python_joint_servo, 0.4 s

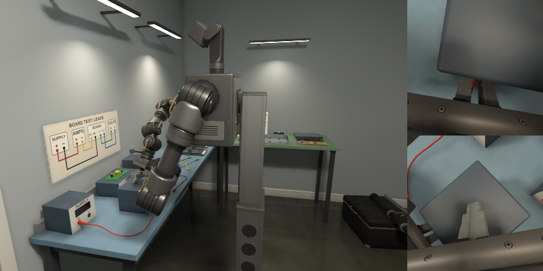R joints 75 16 -112 108 -34 -34 103, 455 18 135, 28 47 -84, 87 -50 1, 0. L joints 23 13 -85 106 63 -99 22, 359 52 43, 27 0 -96, 0 -100 0, 11. Torso joints 880. Base. Camera -152 1040 630, 23 -95 -22, -97 -24 -1
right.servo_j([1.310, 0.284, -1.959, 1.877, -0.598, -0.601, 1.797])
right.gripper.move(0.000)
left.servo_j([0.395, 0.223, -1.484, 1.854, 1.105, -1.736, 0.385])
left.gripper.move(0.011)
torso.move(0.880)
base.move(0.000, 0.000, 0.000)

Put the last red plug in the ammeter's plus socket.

right.servo_j([1.297, 0.274, -1.966, 1.846, -0.597, -0.581, 1.786])
left.servo_j([0.421, 0.230, -1.535, 1.858, 1.143, -1.717, 0.400])
left.gripper.move(0.000)
